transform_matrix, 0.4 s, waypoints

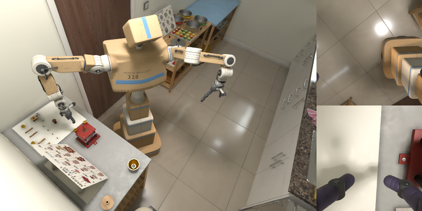R 94 -553 109, 0 1 -100, 82 57 1, 37, tips 0 -27 146, 0 26 147. L 385 414 403, 0 0 -100, 0 -100 0, 126, tips 0 75 146, 0 -74 147. Base. Camera 955 -293 1305, -54 29 -79, 34 93 10
right matrix: -0.566 0.824 -0.001 0.094 0.824 0.566 0.012 -0.553 0.010 0.006 -1.000 0.109; gripper: 0.037; thumb: 0.000 -0.027 0.146; index: 0.000 0.026 0.147
left matrix: 1.000 0.000 -0.003 0.385 0.000 -1.000 0.001 0.414 -0.003 -0.001 -1.000 0.403; gripper: 0.126; thumb: 0.000 0.075 0.146; index: 0.000 -0.074 0.147
base: 0.000 0.000 0.000

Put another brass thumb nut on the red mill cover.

right matrix: -0.566 0.824 0.000 0.067 0.824 0.566 0.005 -0.593 0.004 0.003 -1.000 0.070; index: 0.000 0.027 0.147
left matrix: 1.000 0.000 -0.001 0.385 0.000 -1.000 0.002 0.414 -0.001 -0.002 -1.000 0.402
